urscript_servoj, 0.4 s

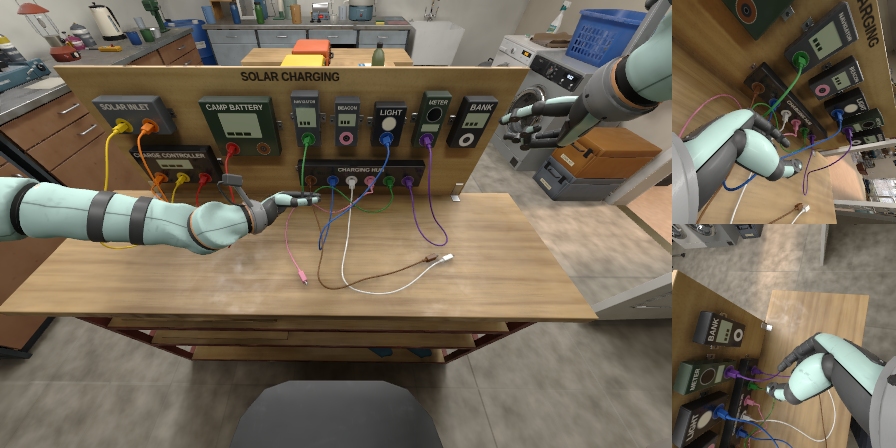R joints 104 97 -71 122 -113 88 -32, 494 -282 330, 72 53 -45, -1 -64 -77, 11, tips 13 23 104, 13 56 105, 5 37 62. L joints 92 69 -102 125 -22 -30 -116, 487 44 183, 12 -99 2, -86 -9 50, 12, tips 13 -22 104, 13 -57 106, 6 -37 63. Torso joints 245. Base. Head 0 42. Camera 140 0 507, 65 0 -76, 0 -100 0
servoj([1.8206, 1.7008, -1.2455, 2.1214, -1.9801, 1.5399, -0.5508]) # right
rq_move(221) # right
set_thumb([0.013, 0.023, 0.104]) # right
set_index([0.013, 0.056, 0.105]) # right
set_middle([0.005, 0.037, 0.062]) # right
servoj([1.5983, 1.2082, -1.7831, 2.1856, -0.3776, -0.5223, -2.0234]) # left
rq_move(216) # left
set_thumb([0.013, -0.022, 0.104]) # left
set_index([0.013, -0.057, 0.106]) # left
set_middle([0.006, -0.037, 0.063]) # left
set_torso([0.245])
set_base([0.000, 0.000, 0.0000])
set_head([0.0006, 0.7410])

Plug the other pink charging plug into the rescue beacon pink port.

servoj([1.8219, 1.7001, -1.2452, 2.1196, -1.9801, 1.5420, -0.5523]) # right
set_thumb([0.013, 0.022, 0.104]) # right
set_middle([0.006, 0.037, 0.062]) # right
servoj([1.1980, 1.2592, -1.4717, 2.0637, -1.3820, -0.2369, -1.6433]) # left
rq_move(215) # left
set_index([0.013, -0.056, 0.106]) # left
set_middle([0.005, -0.036, 0.062]) # left
set_base([0.000, 0.000, 0.0002])
